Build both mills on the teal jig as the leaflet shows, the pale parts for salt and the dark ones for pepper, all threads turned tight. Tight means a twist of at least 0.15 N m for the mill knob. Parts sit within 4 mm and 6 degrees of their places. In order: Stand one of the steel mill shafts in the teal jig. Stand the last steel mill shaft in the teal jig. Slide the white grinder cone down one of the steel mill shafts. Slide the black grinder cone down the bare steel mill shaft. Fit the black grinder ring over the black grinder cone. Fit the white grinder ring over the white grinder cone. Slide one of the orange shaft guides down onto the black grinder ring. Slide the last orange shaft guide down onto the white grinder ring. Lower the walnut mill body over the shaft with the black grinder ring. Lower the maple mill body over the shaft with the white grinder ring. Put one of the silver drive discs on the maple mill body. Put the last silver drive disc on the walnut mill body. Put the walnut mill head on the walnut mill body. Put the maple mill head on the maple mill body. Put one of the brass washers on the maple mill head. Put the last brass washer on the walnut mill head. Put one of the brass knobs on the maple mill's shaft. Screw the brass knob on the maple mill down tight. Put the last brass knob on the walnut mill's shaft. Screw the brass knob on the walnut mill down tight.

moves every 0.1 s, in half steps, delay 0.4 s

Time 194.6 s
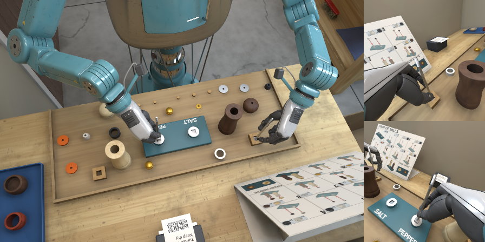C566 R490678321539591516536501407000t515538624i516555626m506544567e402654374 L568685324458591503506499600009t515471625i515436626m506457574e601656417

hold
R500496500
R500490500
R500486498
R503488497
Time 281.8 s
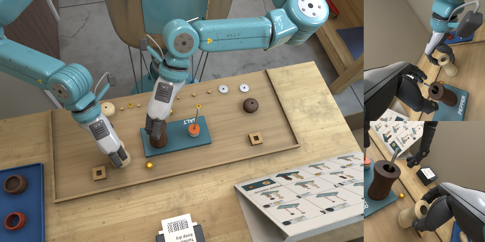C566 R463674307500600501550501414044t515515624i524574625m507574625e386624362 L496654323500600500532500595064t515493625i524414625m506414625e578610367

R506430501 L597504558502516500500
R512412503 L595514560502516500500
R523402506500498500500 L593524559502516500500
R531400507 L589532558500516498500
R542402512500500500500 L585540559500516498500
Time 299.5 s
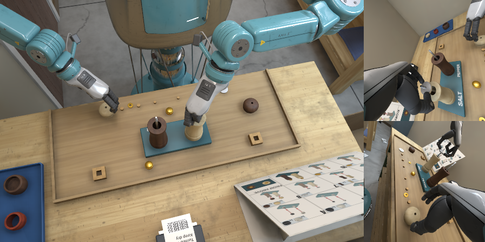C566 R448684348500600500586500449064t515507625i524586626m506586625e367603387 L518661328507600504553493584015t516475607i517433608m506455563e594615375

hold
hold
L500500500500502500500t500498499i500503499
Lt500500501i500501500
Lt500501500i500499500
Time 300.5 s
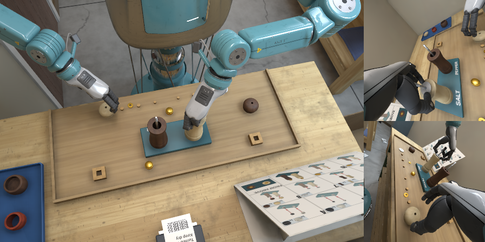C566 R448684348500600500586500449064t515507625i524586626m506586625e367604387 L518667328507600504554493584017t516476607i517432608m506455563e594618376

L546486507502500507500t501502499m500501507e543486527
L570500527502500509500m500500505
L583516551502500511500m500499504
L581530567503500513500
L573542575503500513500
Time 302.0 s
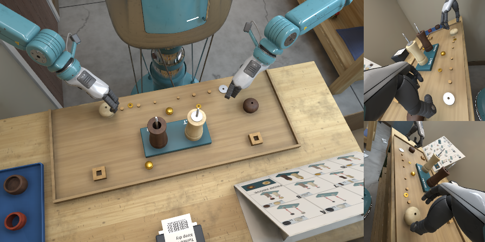C566 R448684348500600500586500449064t515507625i524586626m506586625e367603387 L548688365484598509554501584025t516481606i516425608m506456574e626623422

L498500500
hold
L498502501
L488522507e496512493
L478544513e488528491
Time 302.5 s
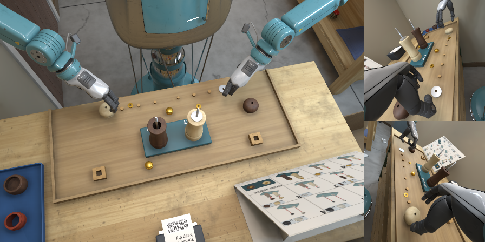C566 R448684348500600500586500449064t515507625i524586626m506586625e367603387 L547692368481598510554501584025t516481606i516425608m506456574e626625425

L481550510e487532495
L492542506e490524500
L498524501e494512501
L500508500e498504501
Lt501500500
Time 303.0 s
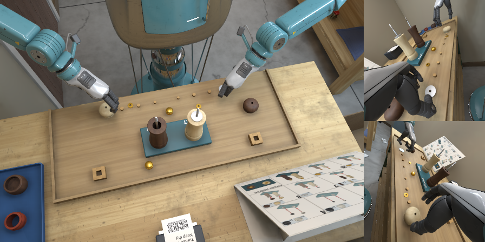C566 R448684348500600500586500449064t515507625i524586626m506586625e367604387 L544699370481598510554501584025t516481606i516425608m506456574e624630423

hold
Lt500498500i500503499
L500502500498502500500t500496500i501505499
Lt500496500i501505500
L502502500500500500500i501505500
Li500505500
L500502498500498500500t500498500i501505500
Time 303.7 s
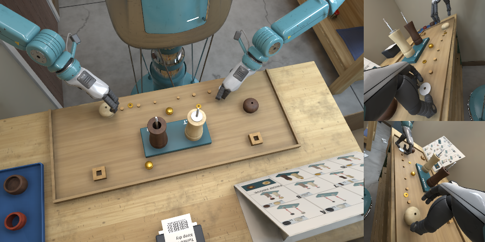C566 R448684348500600500586500449064t515507625i524586626m506586625e367603387 L544702370481598510554502584024t517481606i516427608m506456574e623631424

Lt500496500i501505500
Lt499500500i500501500
L500504500t500498500i500502499m500500499
Lt500496499i500504498m500500497
hold
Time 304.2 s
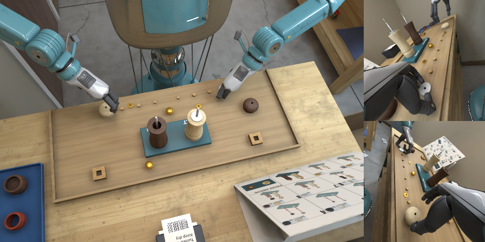C566 R448684348500600500586500449064t515507625i524586626m506586625e367603387 L544702370482598510553502584017t517477606i518434608m506456574e623631424

Lt500495499i501506498m500500497
L500502500m500500497
L500490500m500500497
L500472500m500500497
L498442500t500497498i501505498m500500497
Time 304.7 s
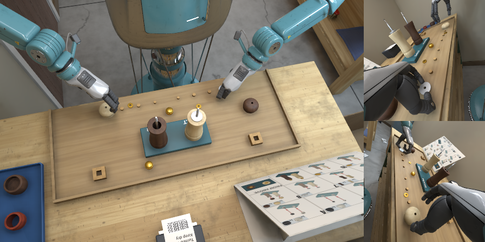C566 R448684349500600500586500449064t515507625i524586626m506586625e367603387 L544702370482598510553502585015t518475606i517434608m506456571e623631424

L499420498t499499499i500504499m500500497
L494408492i500503499
L487404487m500499500
L471406468t500499499m500500501e494474447
L452414452e480484419
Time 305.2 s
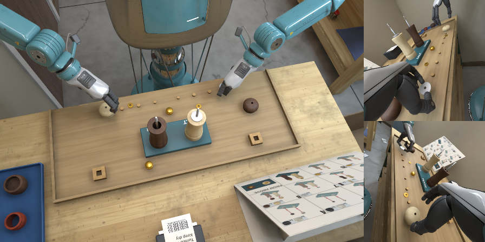C566 R448684348500600500586500449064t515507625i524586626m506586625e367603387 L544694370482598509553502585015t518475607i518434608m506456567e625627424

L441428439m500500501e465494403
L434440433m500500501e452496398
L431448428e444494398
L427454425e437490403
L426460423
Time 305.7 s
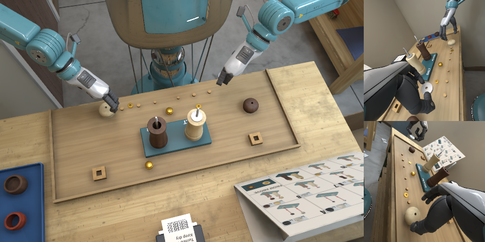C566 R448684348500600500586500449064t515507625i524586626m506586625e367603387 L536670362482598510554502584015t517475607i517434608m506456566e622621409

L424464422
L424470422
L424474422t500498499i501504499
L424478420i501504498m500500499
L424482420t500497498i501505498m500500498
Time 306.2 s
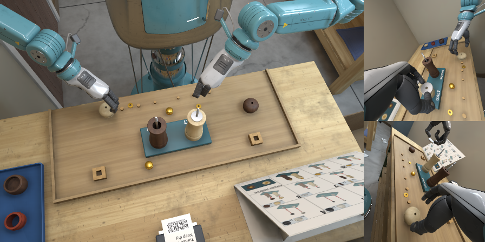C566 R448684348500600500586500449064t515507625i524586626m506586625e367604387 L517657343482598510554501584015t517475607i517434608m506456567e604618383

L434490433m500500497
L449498447t500497498i501506497
L474502469m500499498
hold
L502500499i500505498m500499499
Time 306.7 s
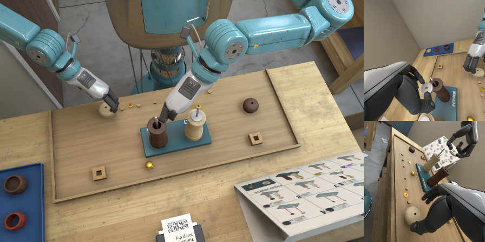C566 R448684348500600500586500449064t515507625i524586626m506586625e367604387 L496651322482598511554501584015t517475607i518434608m506456566e581615369

Lt500499499i500504499e502494500
Lt500500499i500503499m500501502
Li501504498m500501503
L500502500t500498499i500503499m500501503
Lt500499501i500500501m500501508
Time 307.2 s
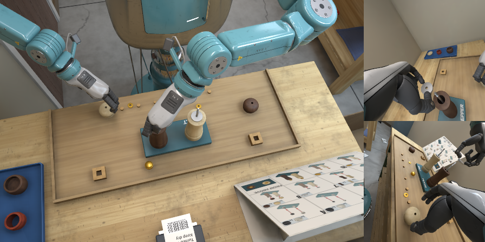C566 R448684348500600500586500449064t515507625i524586626m506586625e367603387 L491651317481598510554502584015t517474607i517434608m506455563e577614367

Lt500496501i500504501m500501508
L500504508503500503500t500496501
L499506512505500505500t501495500i501505500
Lt501495500i501505500
L500500502t500496500i500505500
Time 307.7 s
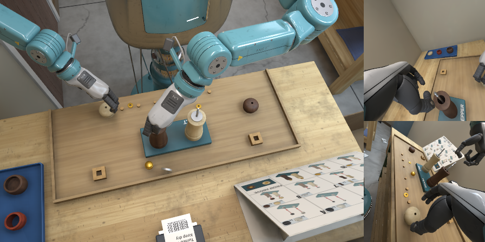C566 R448684348500600500586500449064t515507625i524586626m506586625e367603386 L491651317481598510553502585010t517473606i518438608m506457570e577614367

L500500500t500497500i501505500
Lt500497500i501505500
Lt500497500
Lt500497500
Ri500501500 Lt500496499
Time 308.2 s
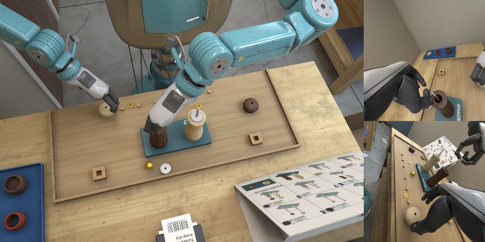C566 R448684348500600500586500449064t515507625i524586626m506586625e367603386 L491652319479597512553501585000t518466607i519445608m506457574e578615368

Rt500495500i498506500m500489498 Lt500495499
Rt500488500i495513500m499467480 Lt500495500
Rt500484499i494516499m500461461 Lt500500499i500501499
Rt500485498i494511498m501472458 Lt500498498i500503498m500500499
Ri496506498m501489473 Lt500497498i500504498m500500497
Rt500496499i498503499 Li500503498
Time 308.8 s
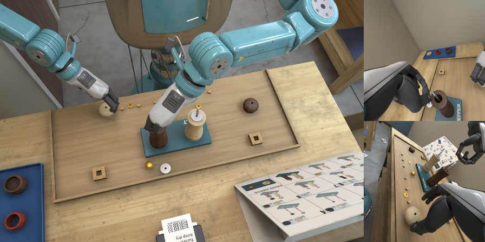C566 R448684348500600500586500449065t515505625i522590626m506579624e367603386 L491652318479597512553501585000t518461607i520449608m506457574e578615368

Rm500499494 Lm500500497
Rm500500495 Lm500500497
Lt501498500i500501501
Lt501506508i498491510m500501506
Lt501523516i499471518m499493532
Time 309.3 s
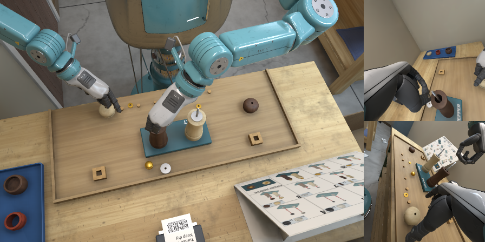C566 R448684348500600500586500449072t515488623i516606624m506543578e367603386 L491652318479597512553501585000t517460606i519449608m506457571e578615368

Lt497542517i502455516m498468552
Lt498543509i506457506m500445547
Lt499530500i503474497m503443524
Lt499514497i503489497m501464505
hold
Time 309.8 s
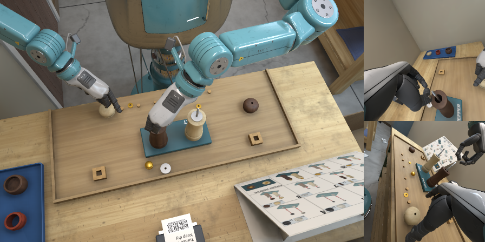C566 R448684348500600500586500449072t515487623i516606624m506543574e367603386 L491652318479597512553501585015t518474619i517430624m504457590e578615368

Li502496499
hold
R505496487500494498500t500510501i500495501 L511498505t500491501i501506501m500504499
R518486459502484492500t500515502i500490502 L537492519499498498500t500489501i500512501m500510499
R531478431505476487500t500515499i500489501 L564486532497496495500t500487501i500514501m500511500
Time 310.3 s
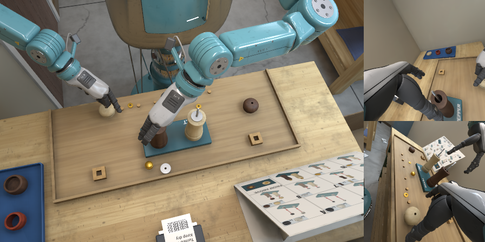C566 R448684348500600500586500449072t515487623i516606624m506543574e367603386 L491652318479597512553501585096t515512623i523395624m507395626e578615368

R539476413506470485500t500512494i500487496 L583484538497494495500t500487500i500512500m500513500
R544482403507468487500t500511486i500488491 L591486542498494493500t500489500i500510500m500512500
R546492400510466492500t501511484i500488484 L592490545499494494500t500495500i500501500m500503500
R552504401509466498500t501509488i501489486 L592494545499494494500t500498500i500501500m500501500e580488554
R558516403508470502500i500497493 L594498545498494493500t500499500m500501500e576486559
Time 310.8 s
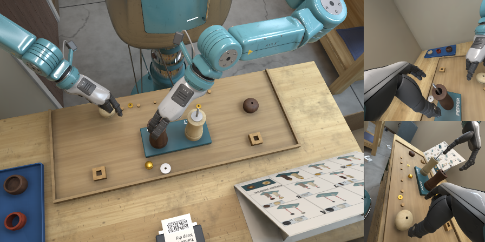C566 R452681338506600503592495460051t515503624i516594625m506543574e371609379 L501650323481598510552502586078t515500624i524408626m507405625e590615373

R563526410503470505500t500503498i500497497 L594502545498496493500t500495500i500503500m500504500e573488567
R570532420499468506500t500503499i500501500 L592508545499496494500t500499500i500501500m500501500
R577532434495468505500t500505499i500498500m500500498 L590514544499494494500t500498500m500501500
R581528452491466502500t500501500i500498500m500501500 L590524544498494491500t500501500i500501500m500501500
R580522468488466499500i500497499e610506460 L587534541498494491500m500502500
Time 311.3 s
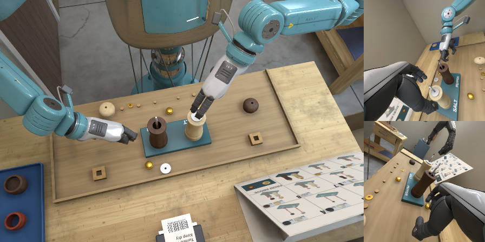C566 R466681313508599514599493489028t517518607i516578609m506543574e393623354 L526648335486599506547502588064t515492624i524413626m507413625e611612388

R576518481487466495500t500498500i500499499m500500501e597502474 L583544540499494494500
R567518495486470497500 L576556537499494494500i500501500
R551524510485478503500t500499500 L566568532498494493500
R532522514486486505500 L553580527498496493500
R512514509 L539590519498496493500
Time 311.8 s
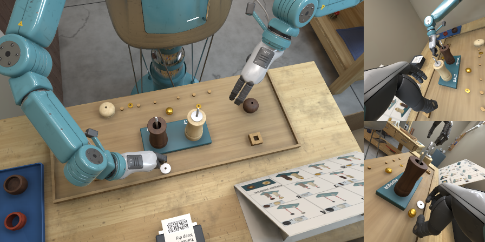C566 R487688299504599510598494521025t516520606i516575608m506544574e424627341 L550654346492600503542501591060t515490624i524415626m507415625e625612411

L526588512499494494500
R498500500500500500500 L513578507499494494500
L503554503
R500500500 L500526500
L500506500
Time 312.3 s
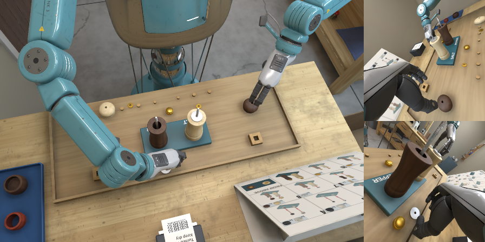C566 R496692300502600501594498535026t516519606i516575607m506544574e430629341 L565674353498600501538500593059t515490624i524416626m507416625e628617425

hold
hold
R497524503
R497548505
R497552503
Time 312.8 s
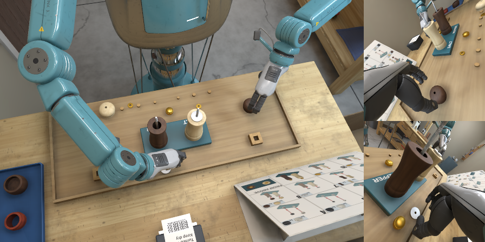C566 R496692300502600501593498535026t516519606i516575607m506544574e430629341 L566684354500600500536500593059t515490624i524416626m507416625e627620425

R500538500
R500522500
hold
hold
Rt500502500i500497500
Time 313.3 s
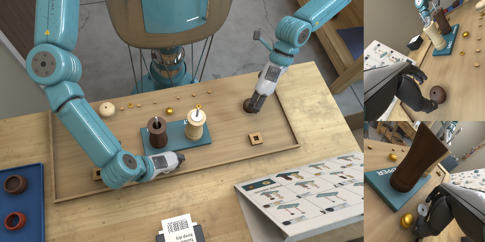C566 R496702301502600501593498535026t516519606i516575607m506544574e434633342 L566684354500600500536500593059t515490624i524416626m507416625e627620425

R500502500500502502500t500505500i500495500
R500502500500500500500
R500502502500498500500i500495500
Ri500495500
hold
R500502500t501503500i501495500
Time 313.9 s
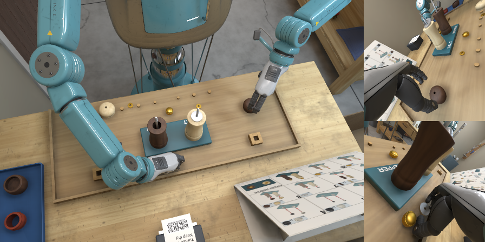C566 R496703301501600501594499535021t516521606i517572607m506544574e434633343 L566684354500600500536500593059t515490624i524416626m507416625e627620425

Rt500499500i500500501
R500504500t500501500i500498500m500500499
Rt500503499i500497498m500500497
Rt500504499
R500502500t501505499i501495499m500500497
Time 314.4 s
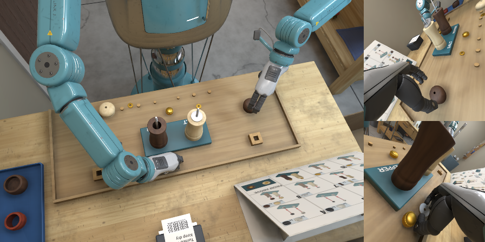C566 R496703301502600501593498536017t517523606i517566607m506543574e434633343 L566684354500600500536500593059t515490624i524416626m507416625e627620425

R500492500m500500497
R500478502m500500497
R500464500500504500500
R500456500500510500500m500500497
R500450502500522500500e452476495
R497444503500532500500i501494497m500500497e441470498
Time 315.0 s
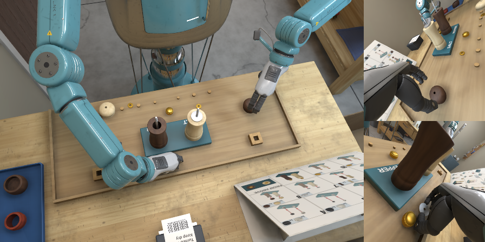C566 R496701301501600501593498536015t517525607i518567608m506544569e433633342 L566684354500600500536500593059t515490624i524416626m507416625e627620425

R496442507500536498500e440470500
R498442510500536498500t499504498m500501498
R497444512502536500500
R497442514500536500500
R494446517500536500500
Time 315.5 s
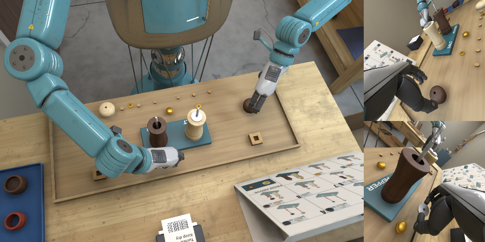C566 R495687302501600500599499515015t518525607i518567608m506544565e420626342 L566684354500600500536500593059t515490624i524416626m507416625e627620425

R493446519502536499500
R495446521502536499500
R494446523500536498500
R492448525500536500500
R492450527502536500500
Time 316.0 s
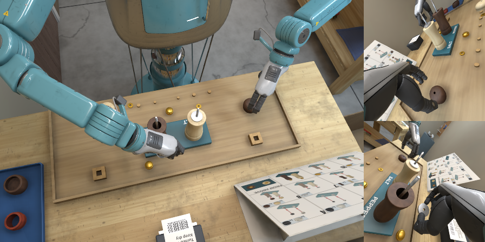C566 R494672306501600500598499482015t517525607i518567608m506545564e408618344 L566684354500600500536500593059t515490624i524416626m507416625e627620425

R492450527502538500500
R491452531500538500500
R490460533500534500500
R490470533502530500500
R495482519502520500500e496486499
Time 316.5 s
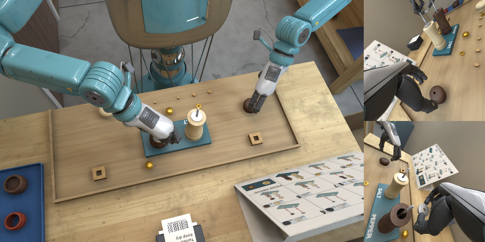C566 R492658312501600499587498450015t517525607i518567608m506545564e401612346 L566684354500600500536500593059t515490624i524416626m507416625e627620425

hold
R500500500
hold
R500500502
R501504506506500501500
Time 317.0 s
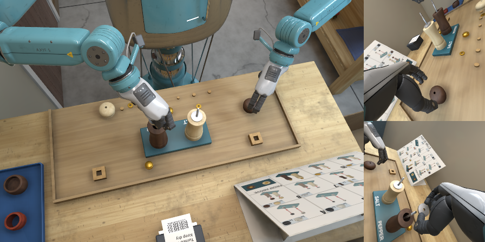C566 R490651318501600499574498433015t517525607i518567608m506545564e399609346 L566684354500600500536500593059t515490624i524416626m507416625e627620425

R500508510510500500500
R499510512512500501500
R499510512512500501500
R502508509510500502500
R501504506508500502500
R501502504
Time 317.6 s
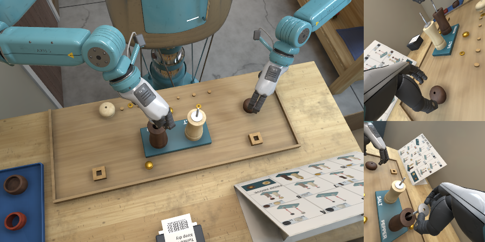C566 R490652320501600504574502433015t517525607i518567608m506545564e400609346 L566684354500600500536500593059t515490624i524416626m507416625e627620425

R500502500
R500504498
R500504498
R500504498
R501506496
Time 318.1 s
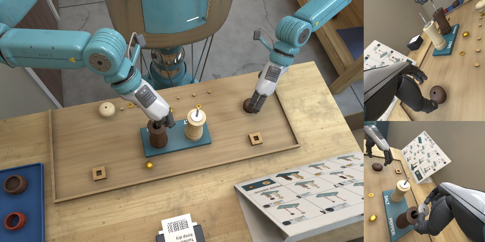C566 R490654322500599511574507433015t517525607i518567608m506545564e400609346 L566684354500600500536500593059t515490624i524416626m507416625e627620425

R500506498
R500506500
R500504502
hold
hold
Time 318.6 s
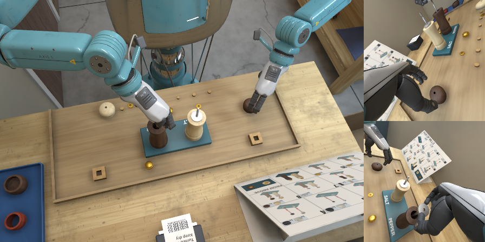C566 R490655322500599511574507433015t517525607i518567608m506545564e401610346 L566684354500600500536500593059t515490624i524416626m507416625e627620425

hold
R500510500 L500522500
R500518500 L498544501e495514495
R500518500 L498548501
R500510500 L500540500498500500500
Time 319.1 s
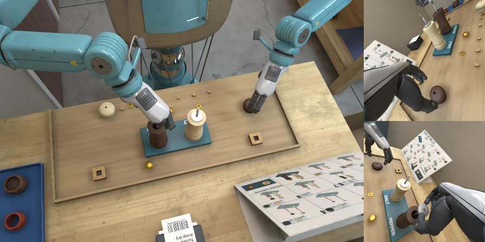C566 R490656322500599511574507433015t517525607i518567608m506545564e400610346 L566684354500600500536500593059t515490624i524416626m507416625e627620425

R500506500 L500536500
R500504500 L500530500
R500504500 L500518500
R500506500
R500508500
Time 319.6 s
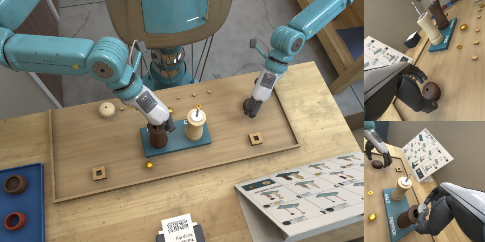C566 R490659322500599511574507433015t517525607i518567608m506545564e400612346 L566695354500600500536500593059t515490624i524416626m507416625e626624424

R500512500
R500524500
R500534500
R500532500
R500520500
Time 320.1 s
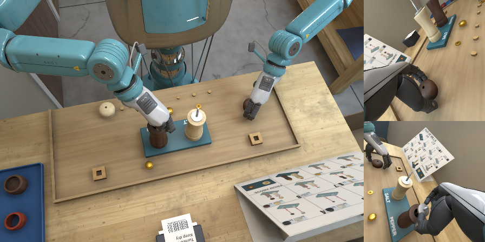C566 R490661322500599511574507433015t517525607i518567608m506545564e400613346 L566697354500600500536500593059t515490624i524416626m507416625e625626424

R500510500
hold
hold
Rt499502499i500497499 L500500500500498500500t500495500i500504500m500505500
Rt500500501i500499500
